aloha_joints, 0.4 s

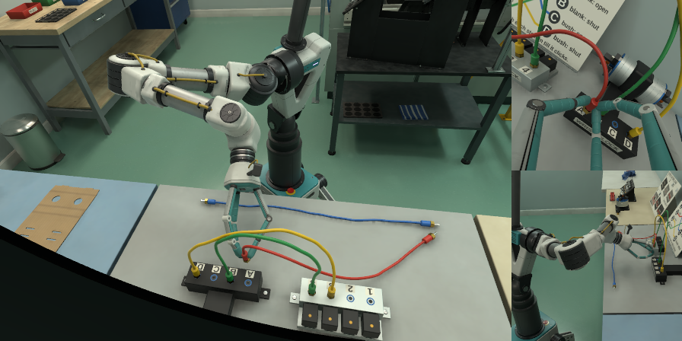R joints 65 121 -44 134 -129 64 -9, 488 -597 103, 64 -59 -49, -68 -74 1, 7, tips 0 -17 199, 1 4 195, -7 3 197. Torso joints 164. Base. Camera 814 -771 712, -58 42 -70, 65 76 -8
[1.133, 2.110, -0.761, 2.343, -2.258, 1.114, -0.159, 0.04, 0.000, -0.017, 0.199, 0.001, 0.004, 0.195, -0.007, 0.003, 0.197, 0.164, 0.000, 0.000, 0.000]

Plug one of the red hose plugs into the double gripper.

[1.081, 1.973, -0.746, 2.307, -2.447, 1.261, -0.040, 0.18, 0.001, 0.016, 0.185, -0.011, -0.022, 0.183, 0.006, -0.017, 0.188, 0.164, 0.000, 0.000, 0.000]
